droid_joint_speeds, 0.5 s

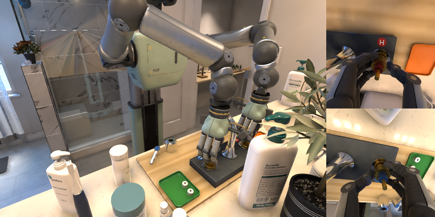R joints 118 11 -128 93 -60 23 -116, 558 -88 83, 2 -8 -100, 26 -96 8, 30, tips 0 -21 145, 23 16 145, 0 27 147, -23 15 145. L joints 107 26 -111 93 -72 16 68, 560 114 83, -1 -8 -100, 0 100 -8, 30, tips 0 22 144, 23 -15 145, 0 -26 147, -23 -14 145. Torso joints 756. Base. Camera 863 -468 467, -77 48 -41, 53 85 -1

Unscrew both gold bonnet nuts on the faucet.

[0.11, 0.03, -0.13, 0.15, 0.24, -0.06, -1.32, 0.88, 0.000, 0.000, 0.000, 0.000, 0.000, 0.000, 0.000, 0.000, 0.000, 0.000, -0.003, 0.000, 0.04, 0.01, -0.03, 0.12, 0.03, -0.13, 1.55, 0.89, 0.000, 0.005, 0.002, 0.000, 0.000, 0.000, 0.000, 0.000, 0.000, 0.000, 0.000, 0.000, -0.001, 0.000, 0.000, 0.000]
